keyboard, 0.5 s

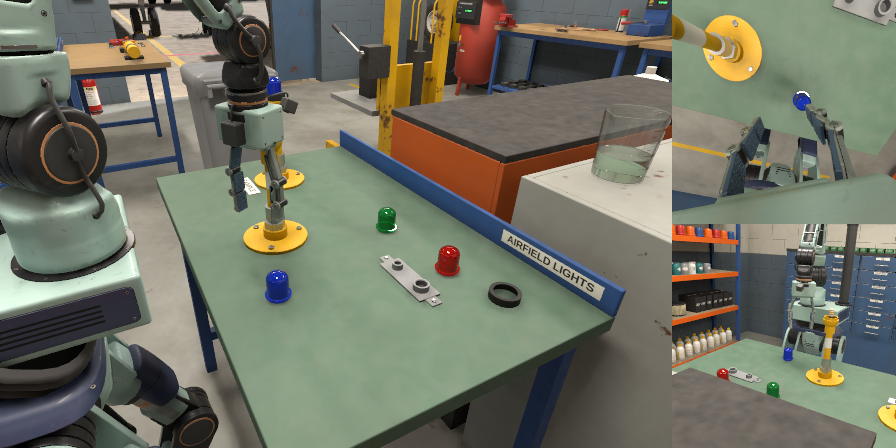R -139 359 706, 0 100 1, 85 0 -52, 74. Base. Camera 1335, 0 49 87, 100 0 0

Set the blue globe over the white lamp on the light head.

> d26 f58 s38 e1
